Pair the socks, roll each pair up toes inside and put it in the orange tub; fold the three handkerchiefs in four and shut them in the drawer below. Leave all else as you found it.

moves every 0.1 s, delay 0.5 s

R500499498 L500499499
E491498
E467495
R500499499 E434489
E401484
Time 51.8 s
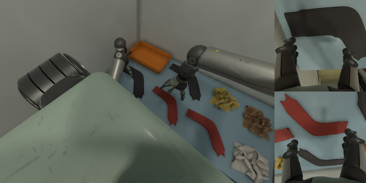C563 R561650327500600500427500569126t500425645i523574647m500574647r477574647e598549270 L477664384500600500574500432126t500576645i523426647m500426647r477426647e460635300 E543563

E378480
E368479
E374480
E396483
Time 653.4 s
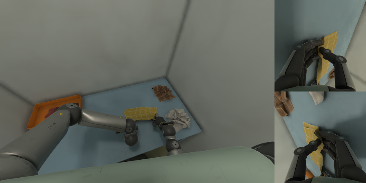C552 R539695333487575564512566425000t500495642i523505644m500511647r477504644e553632208 L487694326488574566487433573000t500505642i523495644m500488647r477496644e427605300 E493552

R500500500
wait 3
R499499500498500500500t500505498 L500500500498500500500
R499499501495500499500t500501500i500502501m500495499r500502501 L500501501496500500500t500499500i500498501m500505498r500498501
R499499502492500498500t500493502i500507502m500500499r500507502 L500499502492500499500t500507502i500493502m500501499r500493502e497493505
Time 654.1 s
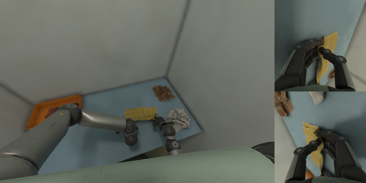C552 R539695333487575564512566425000t500495642i523505644m500511647r477504644e553632208 L487694326488574566487433573000t500505642i523495644m500488647r477496644e427605299 E493552

R500499502488500497500t500493502i500506502m500499500r500506502 L499498501488500498500i500494502m500501500
R501499500485500497500t500489502i500508501m500503499r500508501e495508523 L499498501486500498500t500512503i500492502m500497500r500492502
R500498499485500497500t500495501i500502500m500501500r500503500e495508525 L500498500485500497500t500506501i500497500m500499500r500497501
R499499498484500497500t500494501i500504500m500504500r500505500 L500498499484500497500t500506501i500495500m500496500r500495501
R500500498484500498500t500498500i500502500m500502500r500502500e514510533 L500499498484500497500t500501500i500499500m500499500r500498500
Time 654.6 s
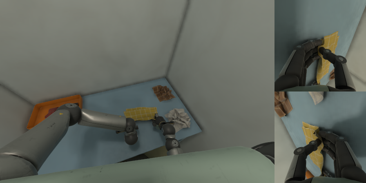C552 R539695333487577562512564424000t500495643i523505644m500511647r477504644e552633209 L487694326488576564487435574000t500505642i523495644m500488647r477496644e427604300 E493552

R501500498485500498500t500495500i500505500m500505500r500505500 L501499497485500497500t500504500i500496500m500496500r500495500
R500500497486499498500t500498500i500502500m500502500r500502500e522508534 L501499496486500498500t500501500i500499500m500499500r500499500
R501500496487499497500t500495500i500505500m500504500r500504500 L501500496487500498500t500505500i500495500m500496500r500496500
R501500495488500498500t500498500i500502500m500502500r500502500 L501500495489500498500t500502500i500498500m500499500r500499500
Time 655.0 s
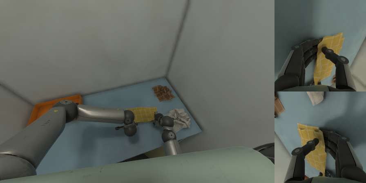C552 R539695333491589545515546412008t500486645i523512646m500512646r477512646e550636218 L487694326491588547485452587009t500514645i523488647m500487647r477488646e424600302 E493552

R501500494490500498500t500495500i500505500m500505500r500505500e514501525 L500499494490500498500t500505500i500495500m500496500r500496500
R500499493491500499500t500498500i500502500m500502500r500502500 L500499493491500498500t500501500i500499500m500499500r500499500
R501499491493500499500t500495500i500504500m500505500r500505500 L501500491493500499500t500504500i500496500m500495500r500496500
R502500488495500499500t500493500i500507500m500507500r500507500 L502500488495500499500t500507500i500494500m500493500r500493500
